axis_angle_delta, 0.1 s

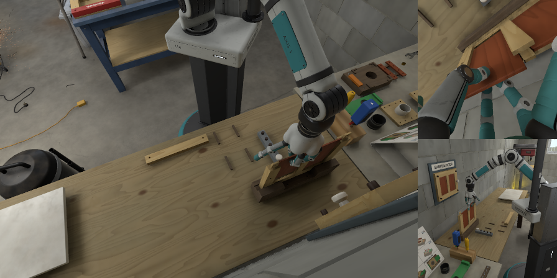R 442 499 263, 5 1 -100, 70 71 4, 7, tips 0 -7 146, 110 -36 130, 8 10 148, -9 10 148, -111 -36 130. Base. Camera 805 416 906, -43 -26 -86, -41 91 -7

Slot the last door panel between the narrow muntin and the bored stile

position: 0.0 0.0 -1.5; rotation: 0.76 -0.60 0.26 0.1; gripper: 0.0; thumb: 0.0 0.7 -0.4; index: 0.1 0.0 -0.1; middle: 0.0 -0.6 -0.2; ring: -0.1 -0.5 -0.2; little: 0.0 0.0 0.0
